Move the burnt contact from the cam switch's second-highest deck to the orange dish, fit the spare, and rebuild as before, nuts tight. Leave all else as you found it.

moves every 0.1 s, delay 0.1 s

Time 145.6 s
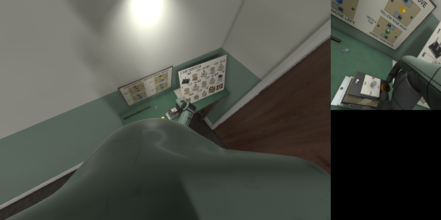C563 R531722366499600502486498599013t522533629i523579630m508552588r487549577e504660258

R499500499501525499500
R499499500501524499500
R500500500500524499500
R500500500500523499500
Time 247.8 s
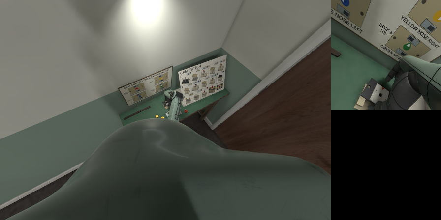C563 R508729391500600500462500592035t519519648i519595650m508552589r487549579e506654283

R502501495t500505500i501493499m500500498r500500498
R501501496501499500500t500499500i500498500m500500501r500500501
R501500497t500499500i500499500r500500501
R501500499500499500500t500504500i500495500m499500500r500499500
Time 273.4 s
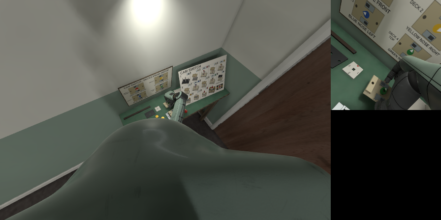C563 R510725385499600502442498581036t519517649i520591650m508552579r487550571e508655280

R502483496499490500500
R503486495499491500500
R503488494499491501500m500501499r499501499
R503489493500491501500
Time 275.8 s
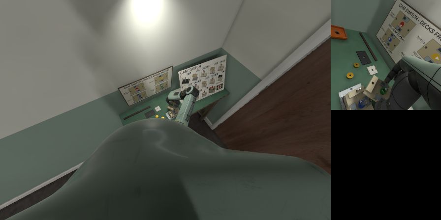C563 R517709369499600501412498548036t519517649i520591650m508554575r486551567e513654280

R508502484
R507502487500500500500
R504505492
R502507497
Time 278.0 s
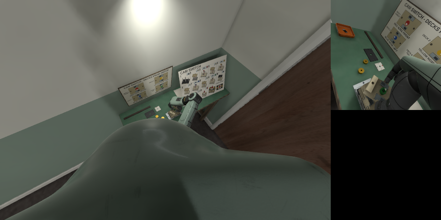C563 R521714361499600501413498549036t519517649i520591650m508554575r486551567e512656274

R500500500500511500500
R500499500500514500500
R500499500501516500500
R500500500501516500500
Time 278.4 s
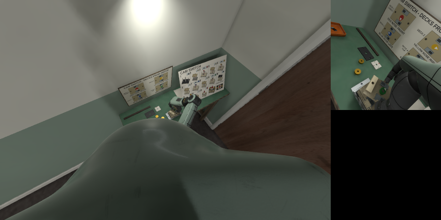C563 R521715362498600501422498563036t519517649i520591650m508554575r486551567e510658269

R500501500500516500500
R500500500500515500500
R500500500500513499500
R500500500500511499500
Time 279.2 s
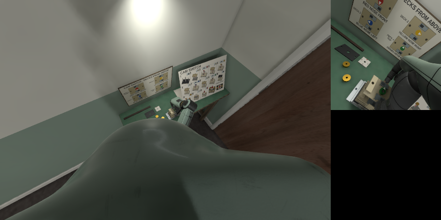C563 R522715362499600502451498587036t519517649i520591650m508554575r486551567e505660259

hold
hold
R499500499
hold
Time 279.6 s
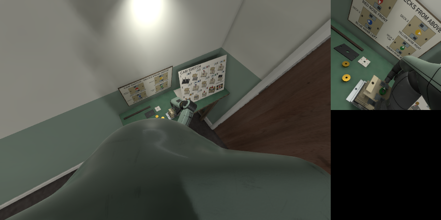C563 R521715362499600502451498587036t519517649i520591650m508554575r486551567e505660259

R500501499
hold
R500502500
R500502500
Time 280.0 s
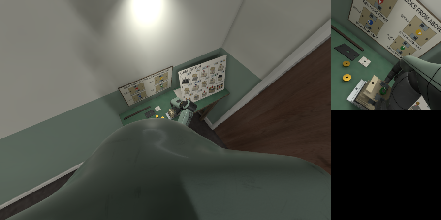C563 R521715362499600502451498587036t519517649i520591650m508554575r486551567e505660259

R500502500
R500502500
hold
hold
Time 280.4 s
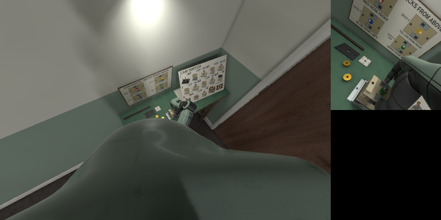C563 R521716362499600502451498587036t519517649i520591650m508554575r486551567e505660259

hold
R500503500
R500507500
R500508500
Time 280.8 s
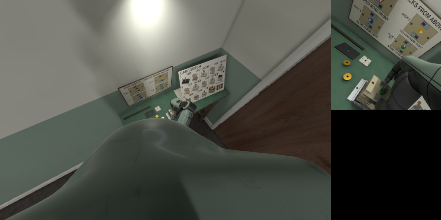C563 R521718362499600502451498587036t519517649i520591650m508554575r486551567e505660259

R500508500
R500509500
R500508500
hold
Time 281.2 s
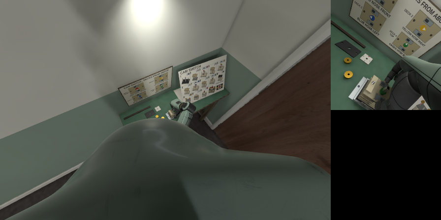C563 R521722362499600502451498587036t519517649i520591650m508554575r486551567e505660259

hold
R500500499
hold
R500500500t500510499i501490499
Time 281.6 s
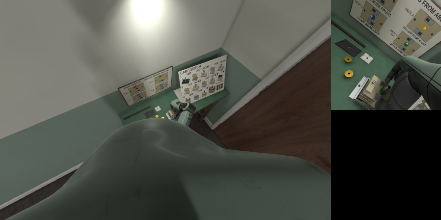C563 R521722361499600502451498587036t519517649i520591650m508554575r486551567e505660259

Rt500503500i500497500
Rt500499500i500501500
hold
R500499500t500499500
R500492500i500501500
R499483500t500497500i500503500
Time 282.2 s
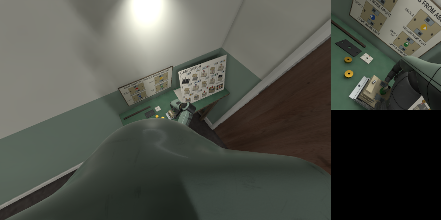C563 R521722361499600502451498587039t519515649i519592650m508554575r486551567e505660259

R498477500i500504500m500500501r500499501
R494477500t500499500i500504500m500499506r500498506
R483485500t500502500i500502500m500498509
R470493500m500498509r501499507
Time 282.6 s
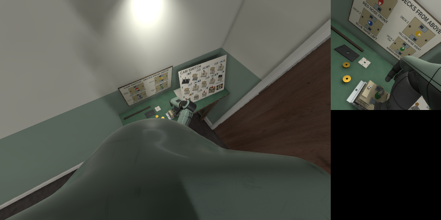C563 R520713362500600502451498587043t519513649i519596650m508554577r486550569e504660258

R458499500m500500507r501499506
R451502500m500500505r501499505
R449506499r500500503
R449511499500500501500r500500502
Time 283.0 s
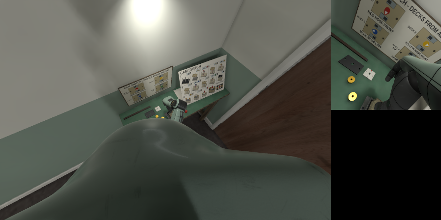C563 R503712362500600502451499587041t519515649i519597650m508552588r487548578e501661254

R451516500
R452521500
R455523499
R459522499
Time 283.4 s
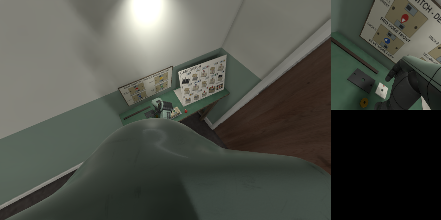C563 R481718362500600501451499587041t519515649i519597650m508552589r487548580e498661251

R469517500
R481511500
R491506500
hold
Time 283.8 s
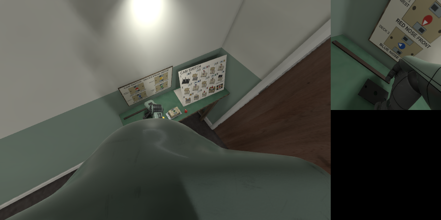C563 R467726362500600501451499587041t519515649i519597650m508552589r487548580e498661252

hold
hold
R499506498t500502500i500498500
R497512497t500505500i500495500
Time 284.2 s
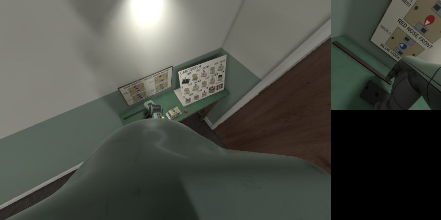C563 R466727362499600501451498587041t519515649i519597650m508552589r487548580e497661252

R497513497
R498512498500499500500t500505500i500495500
R499510499t500504500i500496500
R499507500t500504500
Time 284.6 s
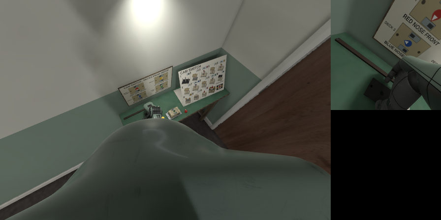C563 R465732361499600501451499587033t519520649i520592650m508552589r487548580e497661252

R500504500t500501500i500497500
Rt501506499i501492499m500500498r500500498
Rt500499500i500499500m500500501r499500500
Rt500500501r500500501
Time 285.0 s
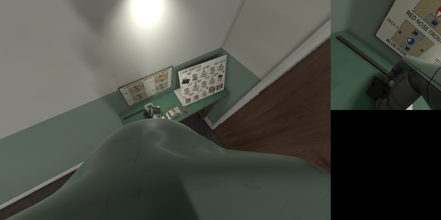C563 R465734360499600501450498587027t519524648i520587650m508552589r487548579e497661252

Rt500500501i499500500r500500501
Rt500505500i500495500
Rt500507500
Rt500501499i500495500
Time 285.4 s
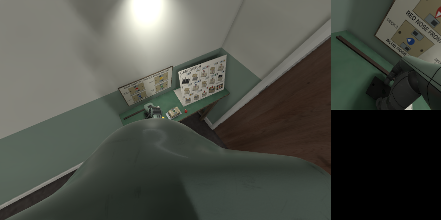C563 R465734361499600501450498587024t519525649i520585650m508552590r487548580e497661252

Ri500498500
Rt500504499i500496499m500501499r500500499
Rt501509499i501493498m500500497r500500497
Rt501510499i501491498m500500496r500500496
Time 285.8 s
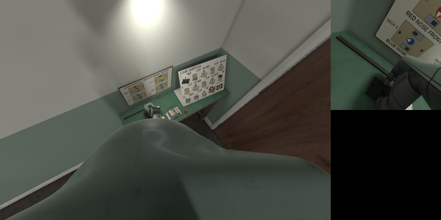C563 R465734361499600501450498587020t519528648i520582650m508552589r487548579e497661252

Rm500500496
Rm500500496r500500497
Rm500500496r500500497
Rm500500496r500500497
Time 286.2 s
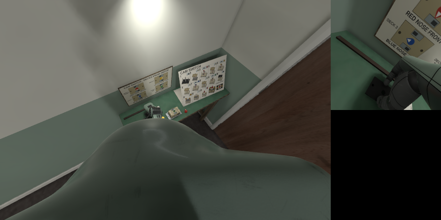C563 R465734361499600501450498587019t519529649i520582650m508552584r487548575e497661252

Rm500500496r500501497
Rm500500496r500501497
hold
Rm500501497r500501497
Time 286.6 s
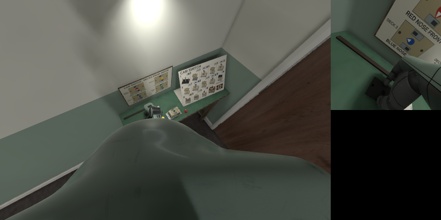C563 R465734361499600501450499587019t519529649i520582650m508552578r487549571e497661252

R500500500
hold
R500499500m500501499r500502499
R500498500
R500497500
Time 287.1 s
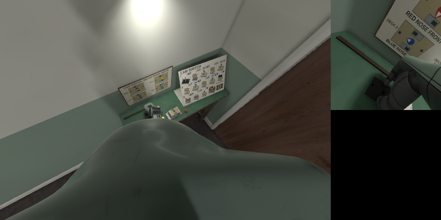C563 R465734360499600501450499587020t520529649i520582650m508554576r487551568e497661252

R500496500
R500496500
R500495500
R500495501
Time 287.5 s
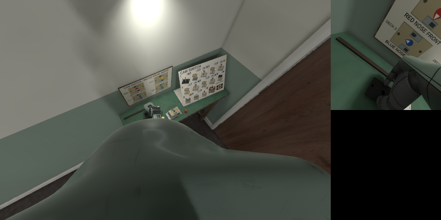C563 R465732360499600501450498587020t520529649i520582650m508554576r487552568e497661252

R500496501
R500497500
hold
hold
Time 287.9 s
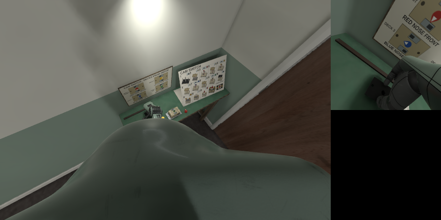C563 R465730361499600501451498587020t520529649i520582650m508554576r487552568e497661252

R503496501
R507491502
R512486504
R517482505
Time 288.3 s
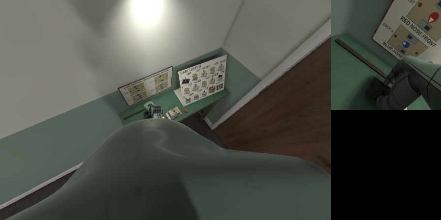C563 R466728361499600501450498587020t520529649i520582650m508554576r487552568e498661252

R521477507
R525475508
R529477508
R533481508
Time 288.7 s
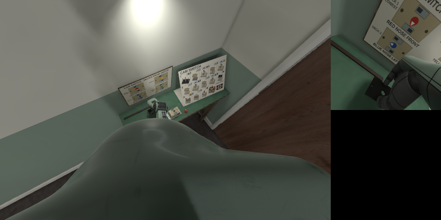C563 R476719364499600502450498587020t520529649i520582650m508554576r487552568e498661253

R535485508
R536489508
R536492507
R535493507
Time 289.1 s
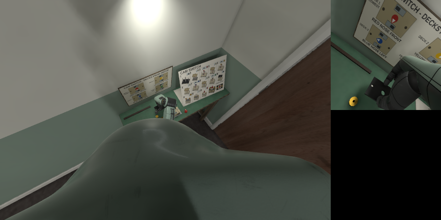C563 R491712367499600502450498587020t520529649i520582650m508554576r487552568e500661257

R532495506
R527495505
R519496504
R512497503
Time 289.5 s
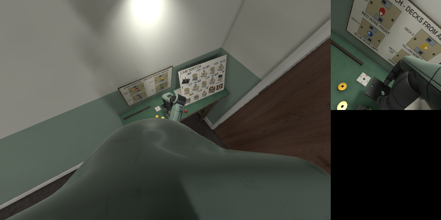C563 R505709369499600502450498587020t520529649i520582650m508554576r487552568e503660262

R506499501
hold
hold
hold
R504500497
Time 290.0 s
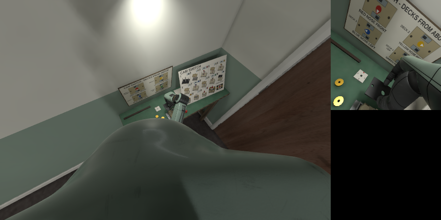C563 R509709370499600501450498587020t520529649i520582650m508554576r487552568e504660264

R508500493
R512500490
R515500489
R517500488
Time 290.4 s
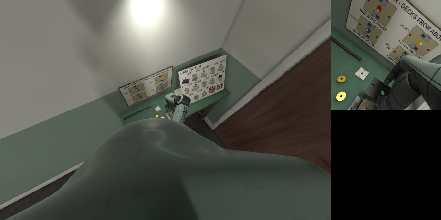C563 R512709367499600501450498587020t520529649i520582650m508554576r487552568e504660262

R517501487
R514502489500501500500
R510502492
R506504495
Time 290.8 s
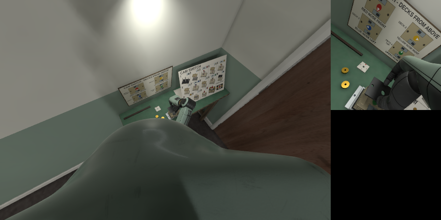C563 R519709362499600502451498587020t520529649i520582650m508554576r487552568e504660259

R503507498
R501508500
R500506501
R499505500
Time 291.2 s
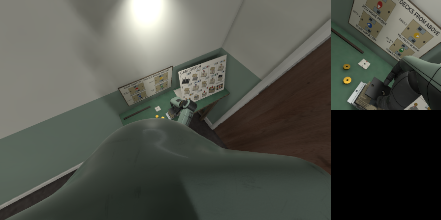C563 R520712361499600502451498587020t520529649i520582650m508554576r487552568e504660258

R500505500
hold
R500500500
hold
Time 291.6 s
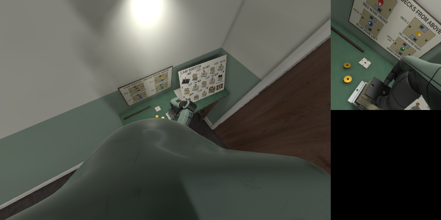C563 R520714361499600502451498587020t520529649i520582650m508554576r487552568e504660258

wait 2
R500500499
R500501499
R500502500500501500500
R500502500
R500502500
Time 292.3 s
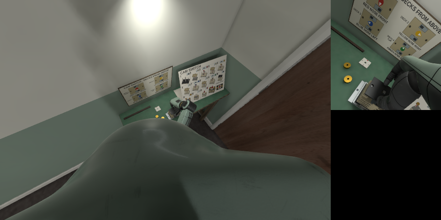C563 R520714361499600502452498588020t520529649i520582650m508554576r487552568e504660258

R500502500
R500502500
hold
hold
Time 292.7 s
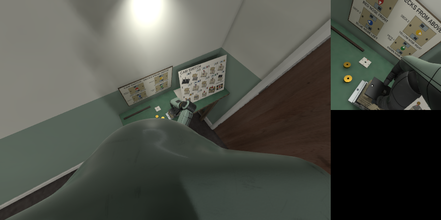C563 R520715361499600502452498588020t520529649i520582650m508554576r487552568e504660258

hold
R500503500
R500506500
R500506500
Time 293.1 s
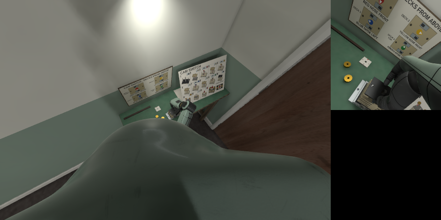C563 R520716361499600502452498588020t520529649i520582650m508554576r487552568e504660258

R500506500
hold
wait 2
Rt500505499i500496499m500499503r500498502
Rt500499500i500502500m500498509r500497508
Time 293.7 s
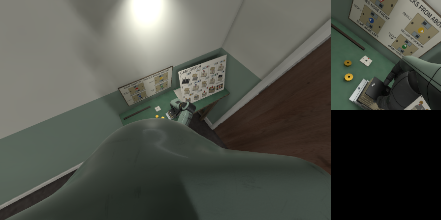C563 R520718361499600502452498588020t520529649i520582650m508554576r487552568e504660258

Rt500496500i500506500m500499508r500499508
Rt500495500i500506500m500500506r500499507
Rt500494500r500499505
Rm500500505
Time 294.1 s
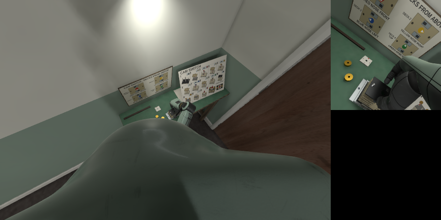C563 R520718361499600502452498588024t520526649i520587650m508553584r487550576e504660258

hold
Rt500501500r500500501
Rt500501500
R500498500500499500500
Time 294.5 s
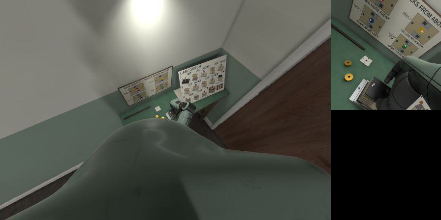C563 R520718361499600502452498588028t520523649i520588650m508552589r487548580e504660258

R500492500
R499485500
R497481501
R493481503
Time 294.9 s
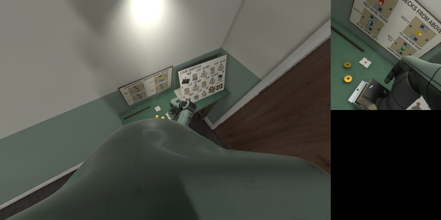C563 R520714361499600502451498587028t520524648i520588650m508552589r487549580e504660258

R482489507
R471497512499500500500
R462502515
R457506517
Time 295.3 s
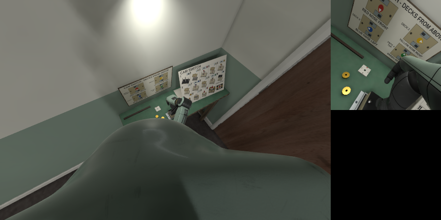C563 R510710365499600501451499587028t520524648i520588650m508552589r487549580e503660259

R459515516500500500500
R462523515
R467528513
R473529511
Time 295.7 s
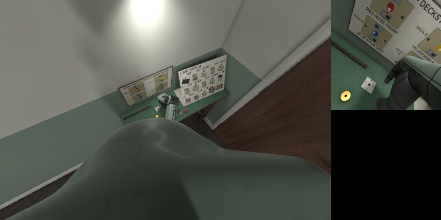C563 R493718372500600500451500587028t520524648i520588650m508553589r487549580e501660262

R481523507
R487515504
R494507502
hold
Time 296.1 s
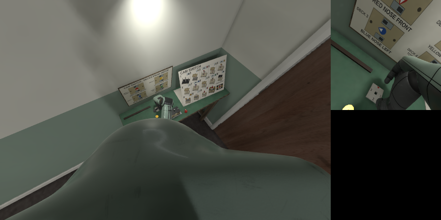C563 R485726375500600500451500587028t520524648i520588650m508553589r487549580e500659265

hold
R499507499t500501500
R497513498
R496513498t500505500i500496500m500500499r500500498
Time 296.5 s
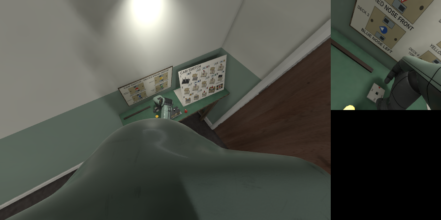C563 R484729375499600500451499587027t520524649i520588650m508553589r487549580e499659265

R497512499t500501500i499500500m500500501r500499500
R499510500r500500501
R500507500500499500500t500504500i500496500m499500500r500501500
R500503500t500501500i500499500m499500500r500501500
